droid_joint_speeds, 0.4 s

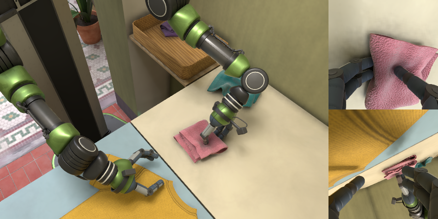R joints 11 -16 93 37 -32 -146, 478 -147 45, 41 74 -53, -73 61 29, 60, tips 0 -39 146, 12 38 147, -12 38 147. L joints -6 30 43 49 -92 66, 566 58 22, -8 -19 -98, -39 -90 20, 32, tips 0 26 146, 12 -23 147, -12 -23 147. Torso joints 746. Base. Camera 683 -412 776, -33 51 -79, 84 54 0

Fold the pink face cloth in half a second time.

[0.00, 0.00, 0.00, 0.00, 0.00, 0.00, 0.52, 0.000, 0.000, 0.000, 0.000, 0.000, 0.000, 0.000, 0.000, 0.000, -0.02, -0.02, 0.03, 0.01, 0.01, 0.02, 0.85, 0.000, -0.009, -0.001, 0.000, 0.012, 0.000, 0.000, 0.012, 0.000, 0.000, 0.000, 0.000, 0.000]
